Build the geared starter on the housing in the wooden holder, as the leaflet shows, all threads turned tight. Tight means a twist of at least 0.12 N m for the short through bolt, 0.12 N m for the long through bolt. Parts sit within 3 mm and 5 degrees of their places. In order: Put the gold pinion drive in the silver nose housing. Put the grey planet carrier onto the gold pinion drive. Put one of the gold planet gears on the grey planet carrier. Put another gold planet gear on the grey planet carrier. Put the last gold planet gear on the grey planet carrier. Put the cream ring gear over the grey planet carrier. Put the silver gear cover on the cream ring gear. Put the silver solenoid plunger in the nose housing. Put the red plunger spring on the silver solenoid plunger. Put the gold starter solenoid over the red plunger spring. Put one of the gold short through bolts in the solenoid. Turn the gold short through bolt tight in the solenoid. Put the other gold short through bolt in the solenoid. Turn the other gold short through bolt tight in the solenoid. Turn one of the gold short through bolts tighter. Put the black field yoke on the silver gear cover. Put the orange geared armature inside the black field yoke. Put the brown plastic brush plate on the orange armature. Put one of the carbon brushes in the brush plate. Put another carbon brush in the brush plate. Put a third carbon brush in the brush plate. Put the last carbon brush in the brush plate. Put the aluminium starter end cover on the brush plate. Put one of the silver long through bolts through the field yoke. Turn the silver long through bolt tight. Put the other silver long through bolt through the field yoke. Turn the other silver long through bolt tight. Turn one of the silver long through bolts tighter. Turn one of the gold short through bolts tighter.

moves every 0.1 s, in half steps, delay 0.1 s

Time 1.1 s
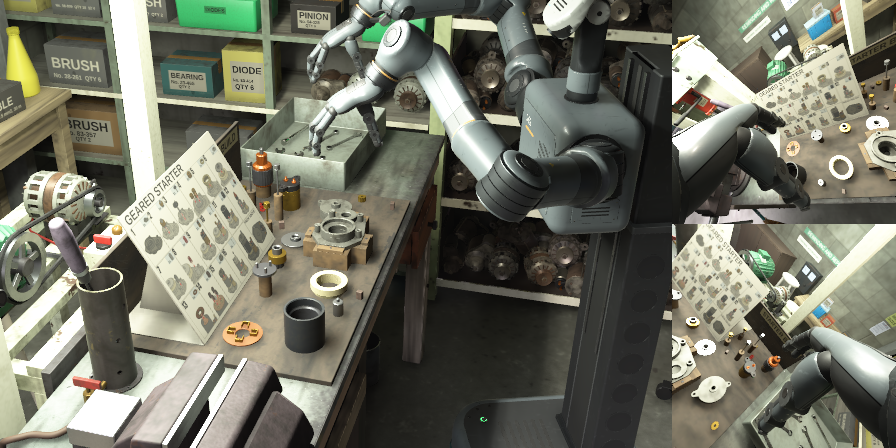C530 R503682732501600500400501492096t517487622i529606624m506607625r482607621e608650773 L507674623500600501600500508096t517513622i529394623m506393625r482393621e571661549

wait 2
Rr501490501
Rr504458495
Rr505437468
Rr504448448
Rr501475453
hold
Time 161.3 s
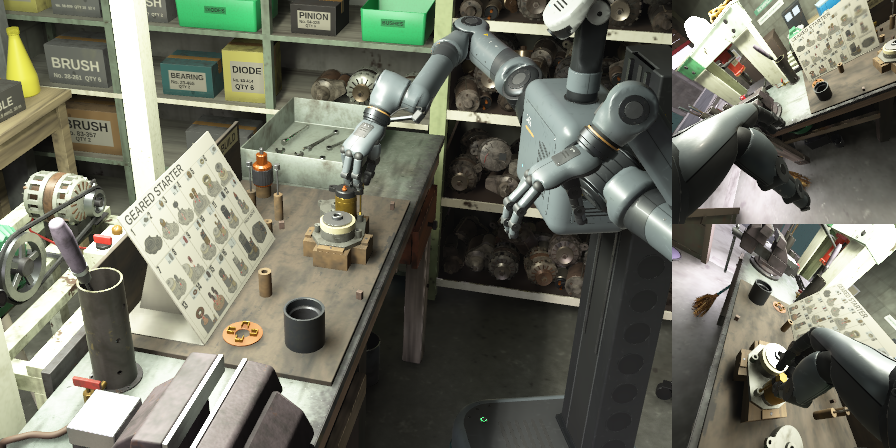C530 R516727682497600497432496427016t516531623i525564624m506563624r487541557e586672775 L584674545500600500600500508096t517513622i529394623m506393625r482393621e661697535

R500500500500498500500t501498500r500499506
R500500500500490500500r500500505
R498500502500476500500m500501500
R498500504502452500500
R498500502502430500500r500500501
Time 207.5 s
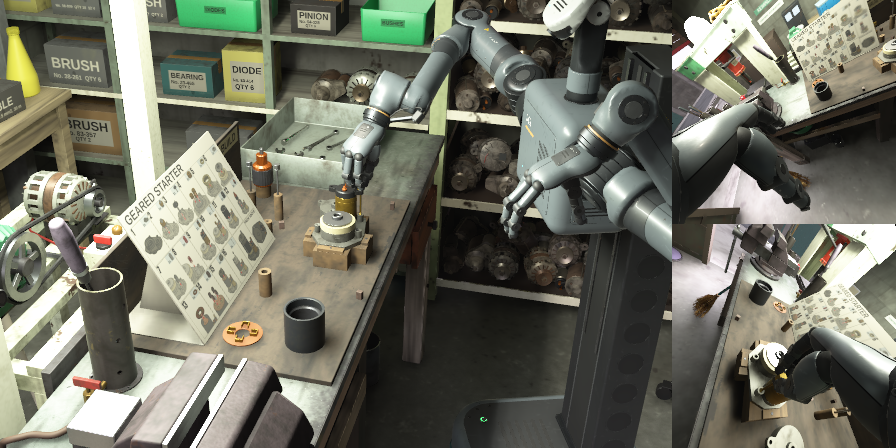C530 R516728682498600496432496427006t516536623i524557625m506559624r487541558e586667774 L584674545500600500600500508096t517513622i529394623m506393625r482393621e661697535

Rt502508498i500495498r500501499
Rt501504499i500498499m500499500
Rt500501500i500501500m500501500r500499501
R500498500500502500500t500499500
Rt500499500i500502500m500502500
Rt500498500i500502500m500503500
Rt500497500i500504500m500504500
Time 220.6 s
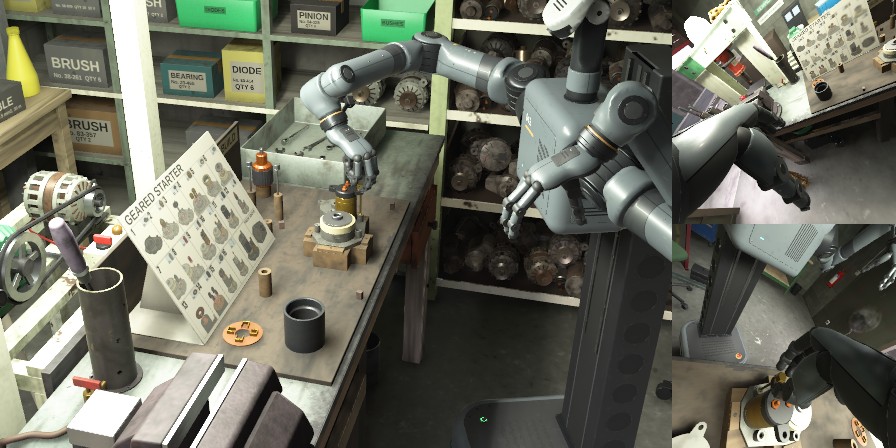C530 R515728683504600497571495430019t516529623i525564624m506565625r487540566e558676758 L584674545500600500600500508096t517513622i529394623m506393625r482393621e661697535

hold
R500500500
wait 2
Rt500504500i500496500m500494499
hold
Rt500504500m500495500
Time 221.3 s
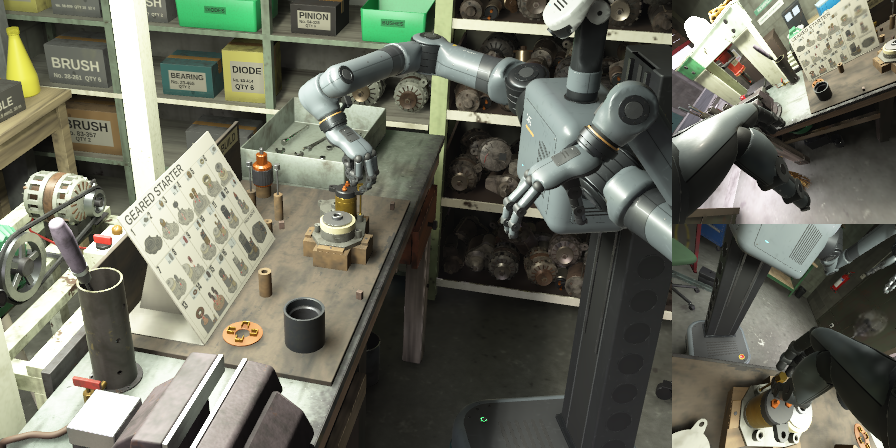C530 R515728683504600497572496431018t517530623i525564624m506564625r487540566e558676757 L584674545500600501600500508096t517513622i529394623m506393625r482393621e661697535

Rt500504500i500496500m500496500
R500500502500510500500t500504500i500501500m500501500
R500500502500526500500t500504500
R502500500500554500500t501502499i500498499m500498499
R504500498500576500500t501506498i499494499m500494498r500500498
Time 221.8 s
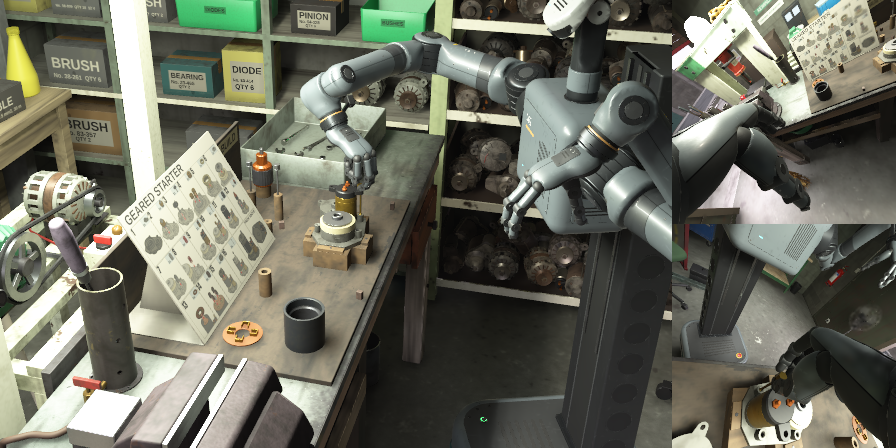C530 R515728683503600497566496425010t516535624i525562625m506560625r487540566e560675759 L584674545500600501600500508096t517513622i529394623m506393625r482393621e661697535

R506500499498586500500t502511496i499492498m500492498r500500497e569468550
R506498499498588500500t502512496i500494499m500494498
R504498500500588500500t502513496r500500497
R504500500500586500500r500500497
R504500498500584502500
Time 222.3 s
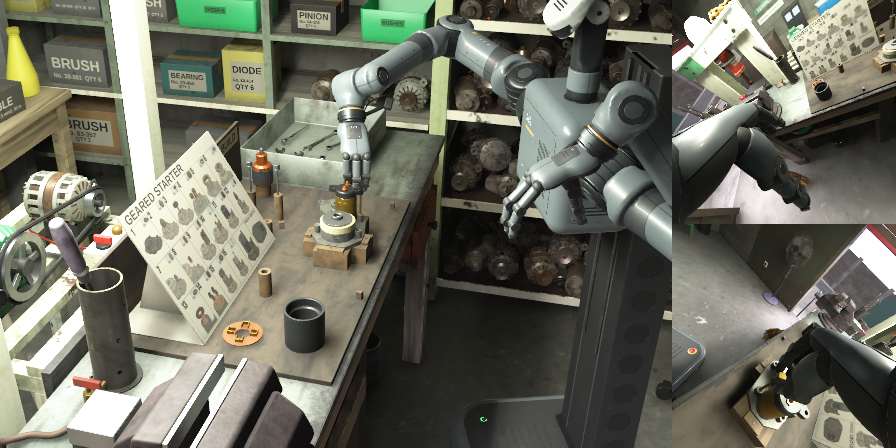C530 R516728683501600497496497400007t516535623i525560625m506558624r487540563e576668770 L584674545500600501600500508096t517513622i529394623m506393625r482393621e661697535

R504500498500578502500t502512496r500500497
R504498496498566500500
R502498496498552500500
R502498496498532502500i500494498r500501498
hold
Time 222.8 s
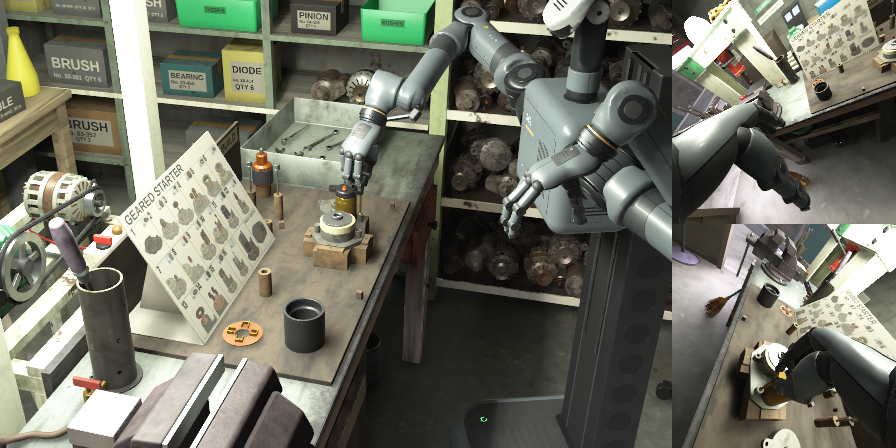C530 R516728683498600497436497423007t516536623i525560625m506558624r487540559e586665774 L584674546500600500600500508096t517513622i529394623m506393625r482393621e661697535

hold
R502498498500500500500t503511497i500495498r500501499
Rt501505498i500498499m500498499
Rt500499500i500501500m500501500r500500501
Rr500499501
Rt500499500i500502500m500502500
Rt500498500i500502500m500502500
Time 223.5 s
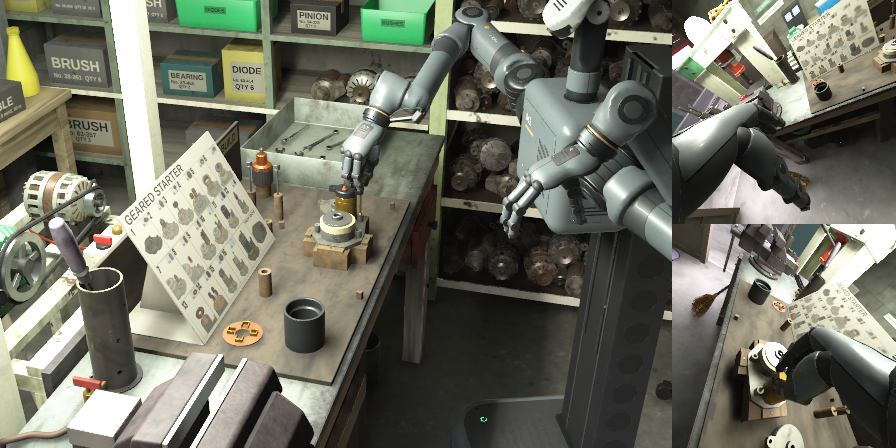C530 R516728683497600496431496427010t515534623i525561625m506559625r487541558e587665774 L584674545500600500600500508096t517513622i529394623m506393625r482393621e661697535

R500500498t500496500i500504500m500504500
hold
Rm500503500r500500502
Rt501499500r500499505
Rr500499506
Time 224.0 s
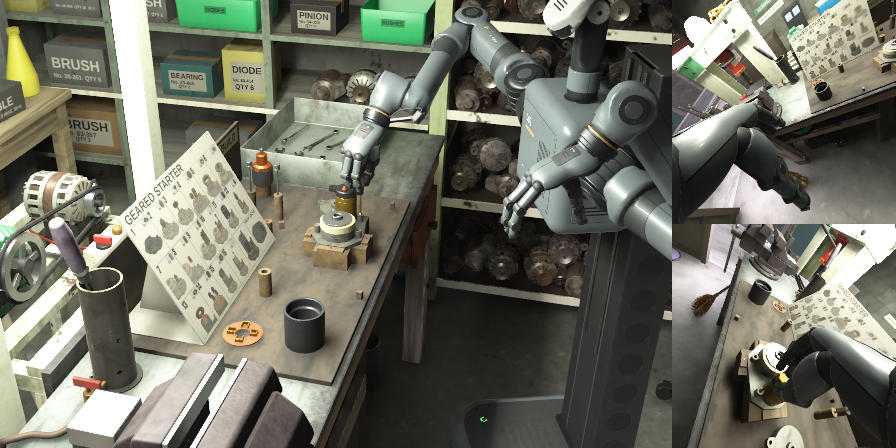C530 R516728682497600497432496427018t515530623i525564625m506564625r487541559e586665774 L584674545500600500600500508096t517513622i529394623m506393625r482393621e661697535

Rt501499500r500500505
Rr500500504
R500500500500492500500t501499500
R500500502500480500500
R500500502502460500500
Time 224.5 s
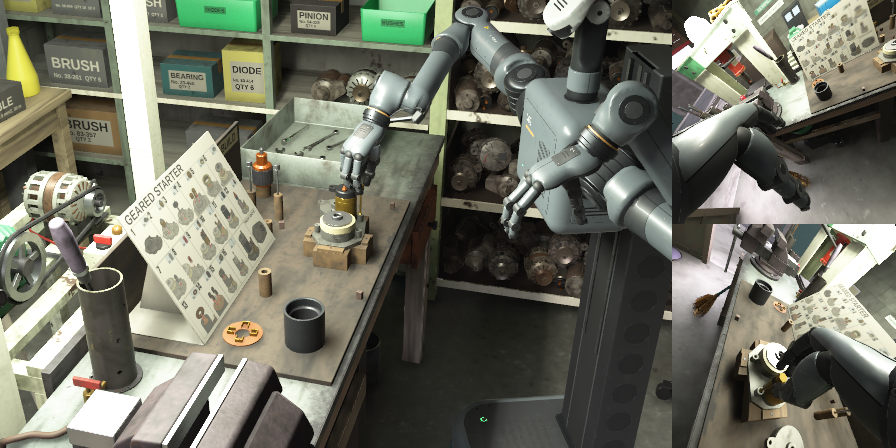C530 R516728682498600497433496426019t516529623i525565625m506564625r487540566e586665774 L584674545500600500600500508096t517513622i529394623m506393625r482393621e661697535

R498502504502440500500
R498502502500424500500
R496498500500416500500e450510479
R498498498500412500500
R498498498500410500500
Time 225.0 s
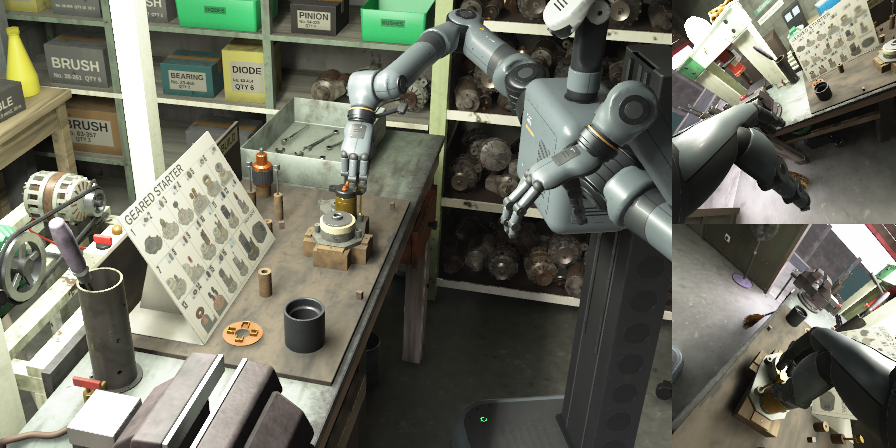C530 R516728683499600496483496402020t517529623i525565625m506564625r487540566e579666771 L584674545500600500600500508096t517513622i529394623m506393625r482393621e661697535

R498500500500410498500
R496500502502412498500
R498502502502420500500e437518450
R498502502502438500500
R498500502502460500500
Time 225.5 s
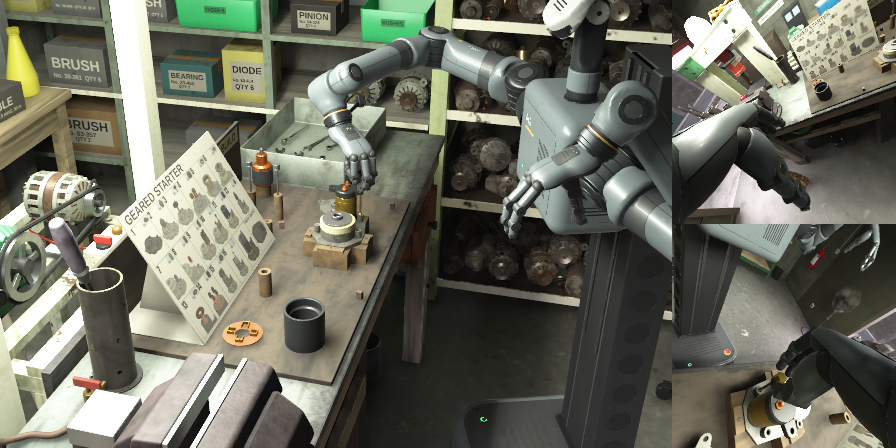C530 R515728683503600496559495419020t517529623i525565625m506564625r487540566e562674761 L584674545500600500600500508096t517513622i529394623m506393625r482393621e661697535

R500500500502482500500
hold
hold
hold
hold
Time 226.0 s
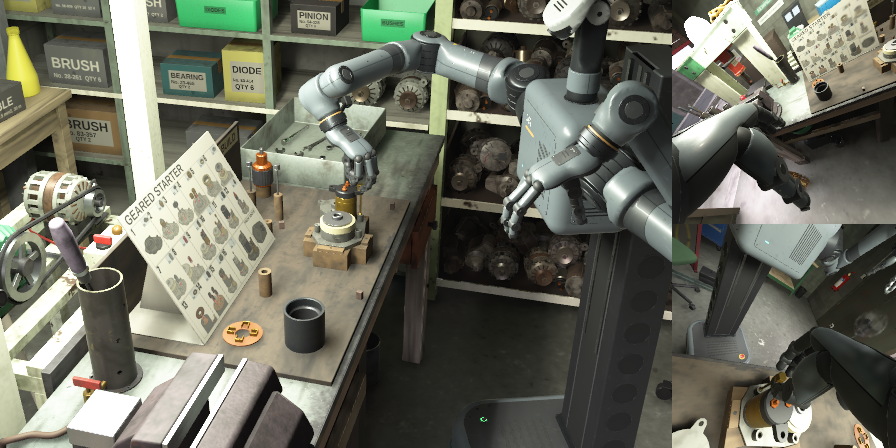C530 R515728683503600497573496431020t517529623i525565625m506564625r487540566e558675757 L584674545500600500600500508096t517513622i529394623m506393625r482393621e661697535

R500500502t500504500i500495500m500495500
R500502502
Rt500504500i500495500m500495500
R500500500500502500500t500504500i500500499m500494500
R500500500500512500500i500501500m500499500
R500500500500526500500t500503500i500501500m500501499
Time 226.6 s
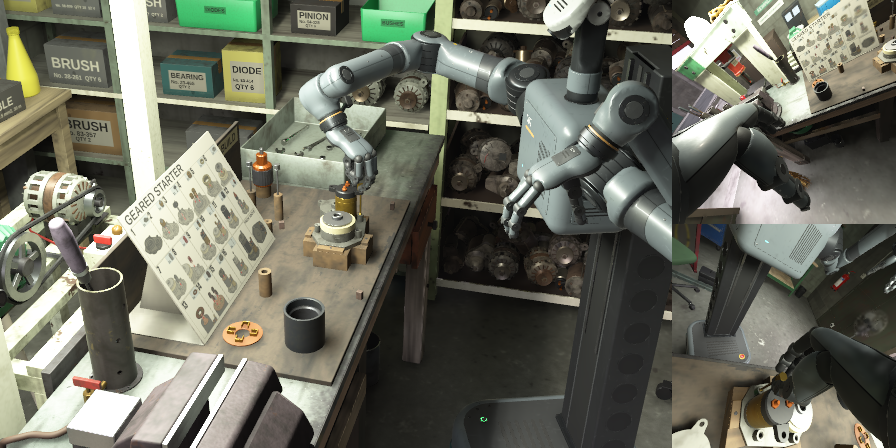C530 R515728683503600498572496431011t517533623i525561625m506559625r487540566e558675757 L584674545500600500600500508096t517513622i529394623m506393625r482393621e661697535

R502500500500552500500t500504500
R504498500498574500500t500502499i500499499m500496499
R504498500498586500500t501505498i500497499m500494499r500500498e569470550
R506498499498588500500t501509497i500495499m500492498r500500497
R504500500500588500500t502512496i500495499
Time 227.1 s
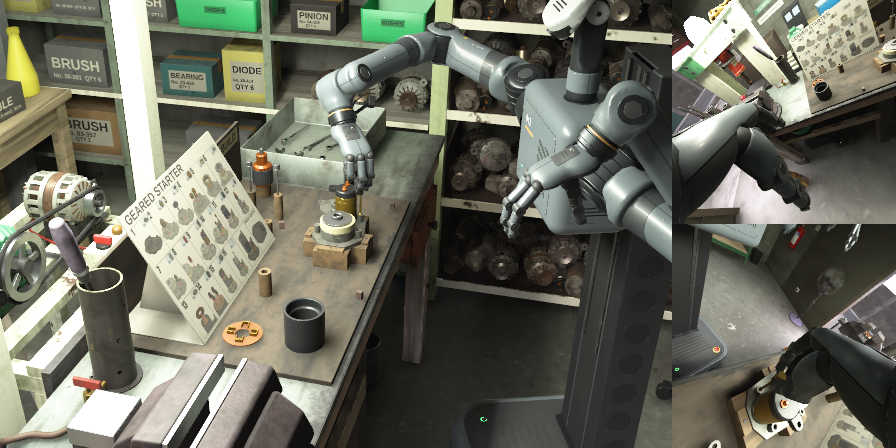C530 R515728683502600496528496404009t516535623i525561624m506558625r487540566e569671766 L584674546500600500600500508096t517513622i529394623m506393625r482393621e661697535

R504500500500588500500i500495498r500500497
R504500498500584500500t502511496i500495498m500494497r500500497
R504500498498578502500
R504498496498566502500r500500497
R504498496498550500500
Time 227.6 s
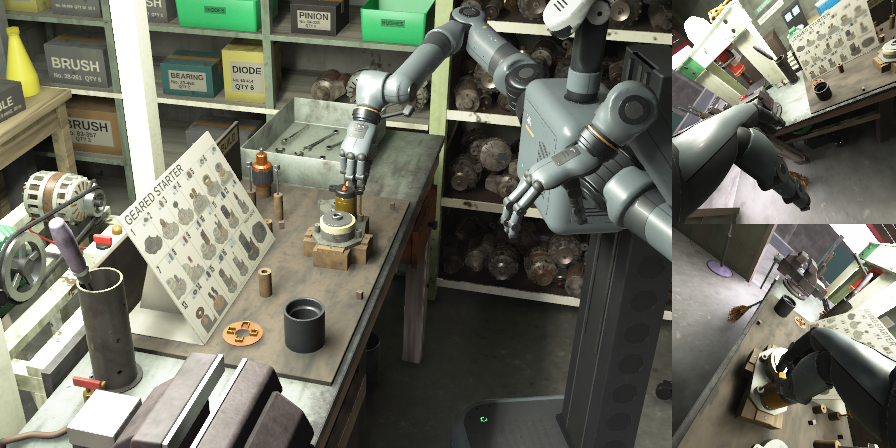C530 R516728683498600497452497412006t517537623i525560624m506556624r487540561e584665773 L584674545500600500600500508096t517513622i529394623m506393625r482393621e661697535

R502498496498530500500
R502498496500514500500r500501498
hold
hold
Rt501510497m500495498r500501499
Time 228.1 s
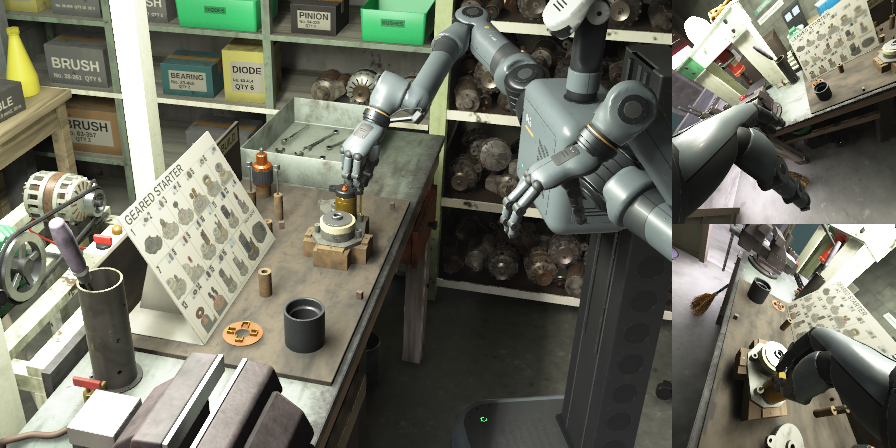C530 R516728683498600497431496428006t517536623i525560624m506556624r487541558e586665774 L584674546500600500600500508096t517513622i529394623m506393625r482393621e661697535

Rt501504499i500498500m500498499
Rt500499500i500501500m500501500r500500501
Rr500499501
Rt500499500i500502500m500502500
Rt500498500i500502500m500503500
Rt500497500i500504500m500504500
Ri500502500
Ri500500499m500502500
Ri500498500
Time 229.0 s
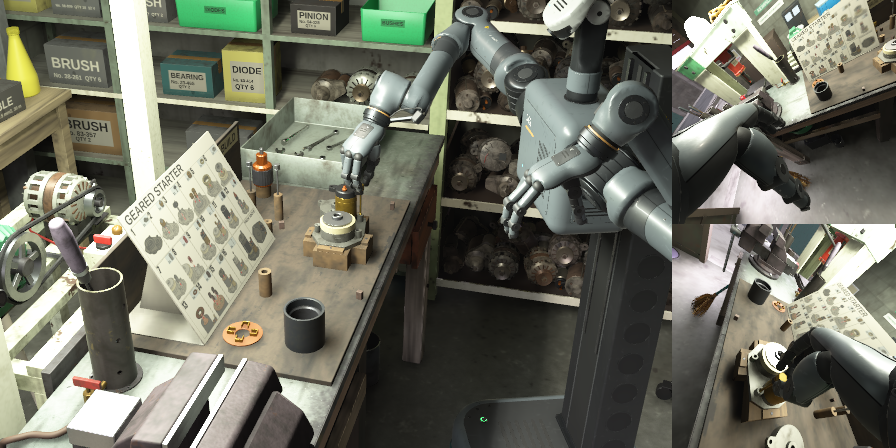C530 R516728682497600497431496428015t516532623i525564624m506561624r487541558e586665774 L584674545500600500600500508096t517513622i529394623m506393625r482393621e661697535

Rm500499500
R498484502t501499500i500500501m500503500r500499504
R496462504500502500500t501498500i500501500r500499506
R470460521498516498500i500502500
R436474542496534496500r500500504
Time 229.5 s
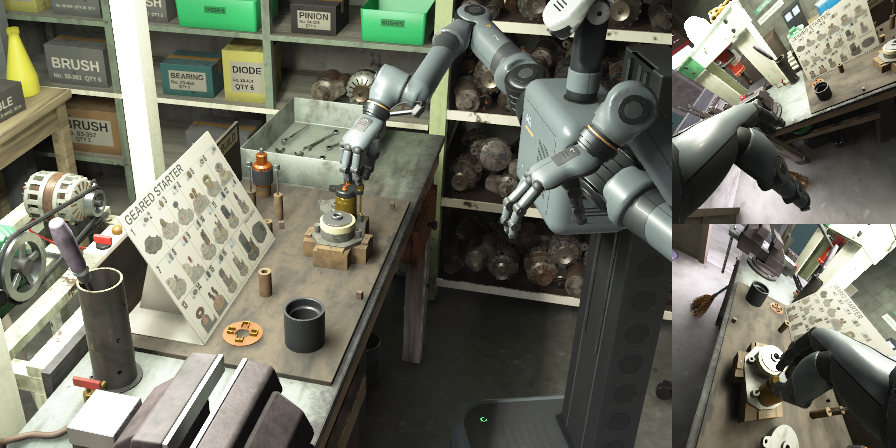C530 R515723683497600497430496429017t517530623i525563624m506564624r487540563e587664774 L584674545500600500600500508096t517513622i529394623m506393625r482393621e661697535

R409488557496548496500t500499500
R393500560494554497500r500500502e469506489
R387504555492558497500
R386502545492560499500
R383502533494562499500
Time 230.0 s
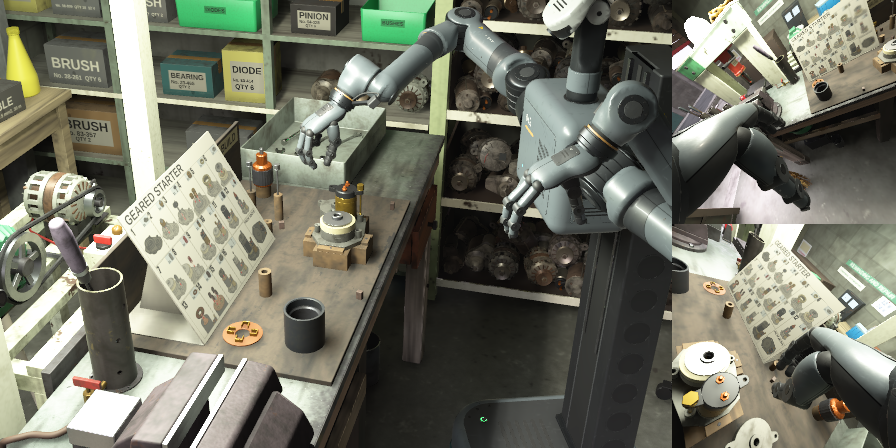C530 R489721697499600492405496469019t517529623i525565624m506565624r487540566e581665772 L584674546500600500600500508096t517513622i529394623m506393625r482393621e661697535

R379502517492560501500
R375502498492560501500
R378504479494558503500e406524420
R387512468494552505500
R400522467494548505500
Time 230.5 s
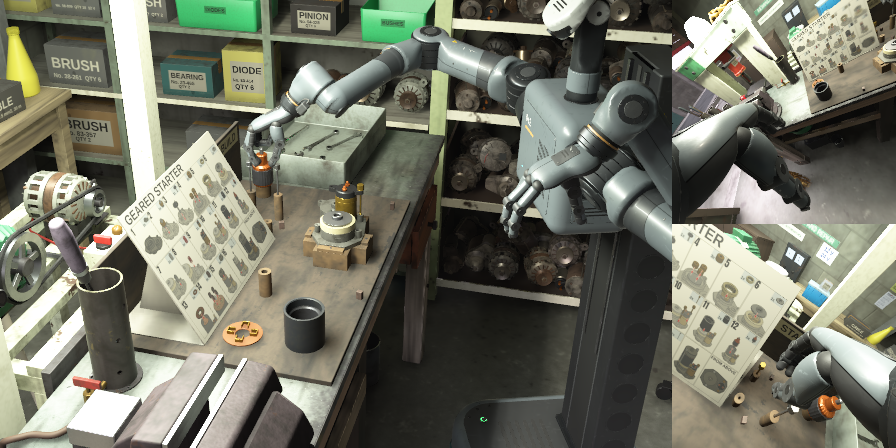C530 R457722698494599487403497522019t517529623i525565624m506565624r487540566e559673758 L584674546500600500600500508096t517513622i529394623m506393625r482393621e661697535

R431536476496534504500
R465544489498516504500
R488536499500506502500
R498516500
hold
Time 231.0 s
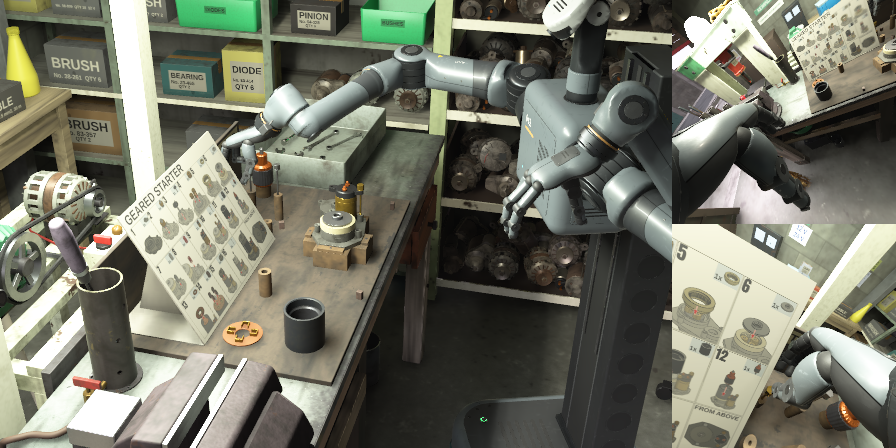C530 R444730694489598486409496542019t517529623i525565624m506565624r487540566e547679743 L584674546500600500600500508096t517513622i529394623m506393625r482393621e661697535

hold
hold
hold
R500516502
R502530500
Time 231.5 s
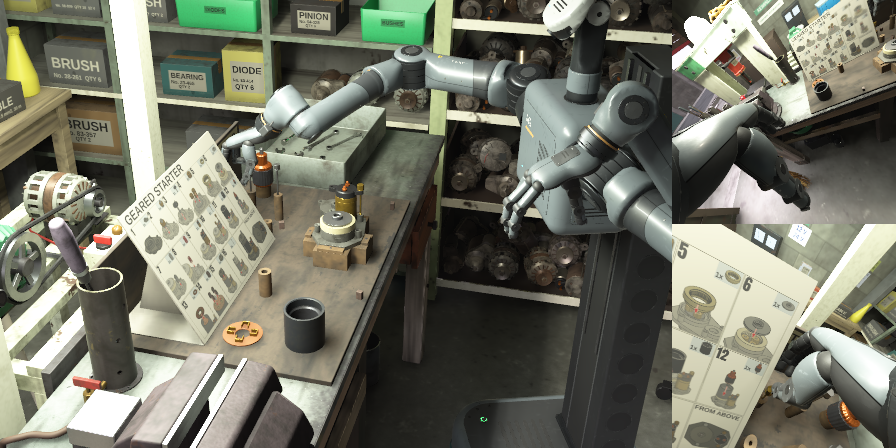C530 R444730694489598486409496542019t517529623i525565624m506565624r487540566e547680743 L584674545500600500600500508096t517513622i529394623m506393625r482393621e661697535

R502536500
R500532500
R500530502
R502526500
R502526500e496504496
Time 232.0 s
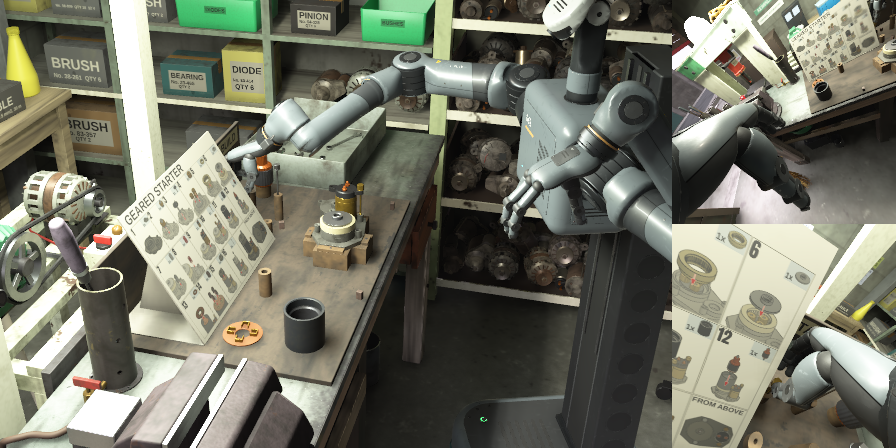C530 R444739694489598486409496542019t517529623i525565624m506565624r487540566e547684743 L584674545500600500600500508096t517513622i529394623m506393625r482393621e661697535

R500524500
R500514500
hold
hold
R500498500
hold
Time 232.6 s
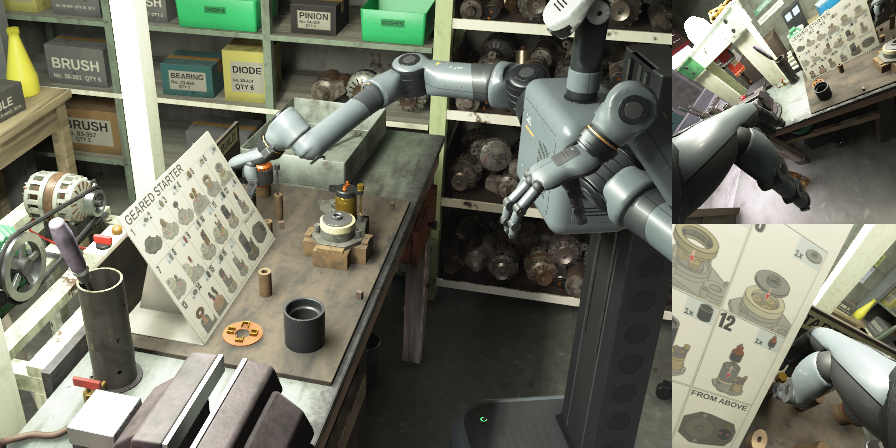C530 R444743694489598486409496542019t517529623i525565624m506565624r487540566e547685742 L584674545500600500600500508096t517513622i529394623m506393625r482393621e661697535

hold
Rt500501500i500499500m500497500
Rt500503500i500497500m500495500
Ri500497500
Rt500503501i500496500m500495500
Ri500496500m500495500
Rt500503500m500495500
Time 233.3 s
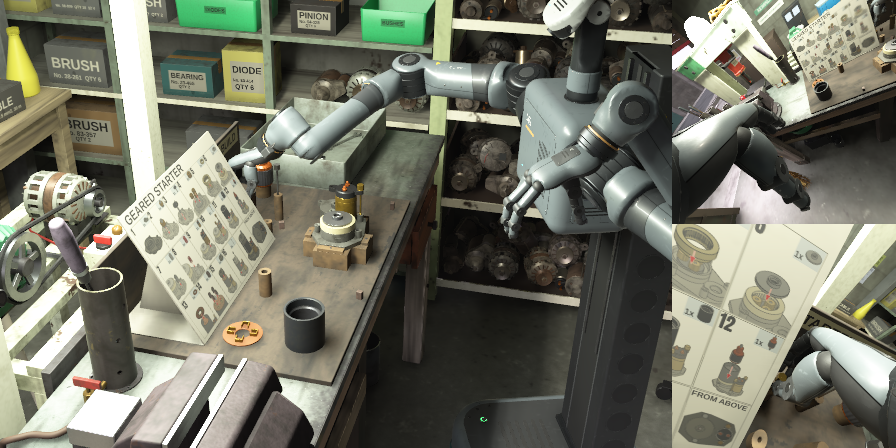C530 R444743694489598486409496542012t517532623i525561624m506559625r487540566e547685742 L584674545500600500600500508096t517513622i529394623m506393625r482393621e661697535

Rt500499500i500496500m500500499
Ri500496501m500501500
hold
Rt500505499i500499499m500497499
Rt501510498i500498498m500494498r500501498
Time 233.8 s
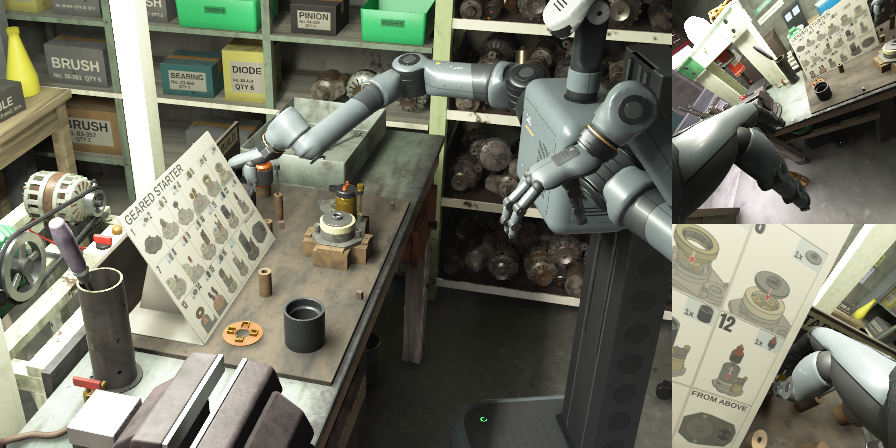C530 R444743694489598486409496542011t517531624i524557626m506559625r487540566e547685742 L584674545500600500600500508096t517513622i529394623m506393625r482393621e661697535

Rt501509498m500495498r500500497
R500496500t501509497i500497498
R500476500t500509497i500496498m500495497r500500497
R500452500t500510497i500495498m500494497r500500497
R506432501500494500500
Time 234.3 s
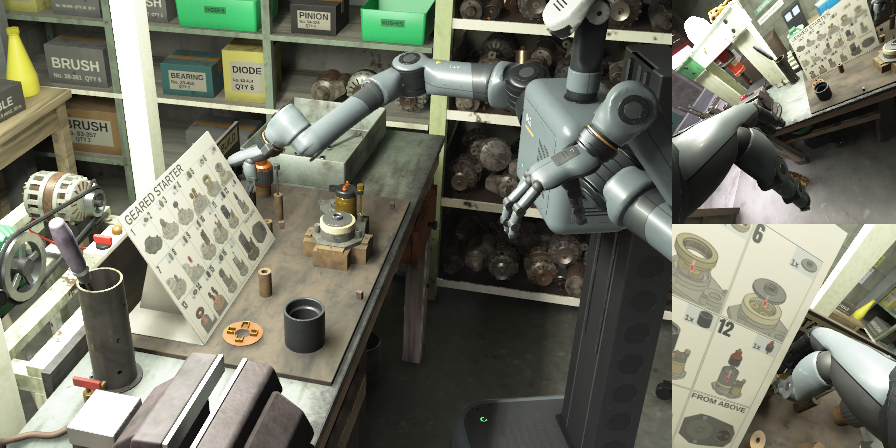C530 R444740694489598486409496542007t517534623i524557624m506558624r487540563e547684742 L584674545500600500600500508096t517513622i529394623m506393625r482393621e661697535

R515428507500486498500r500500497
R534438517500466500500i500496499
R553456527500444500500e553464571
R563466530500434500500t501510497m500493497r500501498
R565466528500432500500t501512496i500495498
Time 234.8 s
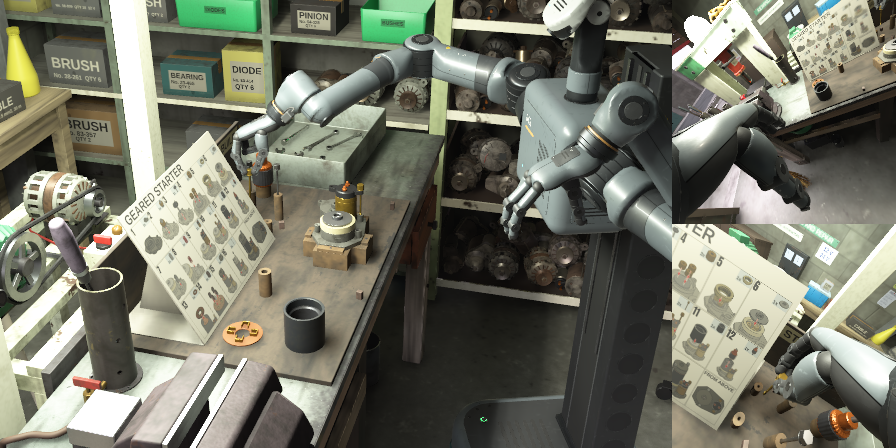C530 R453725698494598484401496513007t517534623i524557624m506558624r487540559e554676753 L584674545500600501600500508096t517513622i529394623m506393625r482393621e661697535

R564468522500430500500t502514496m500492497
R564468516500430498500i500494498m500491496r500501499
R563468508500430498500
R561468504500432498500r500501499
R560470498500432498500
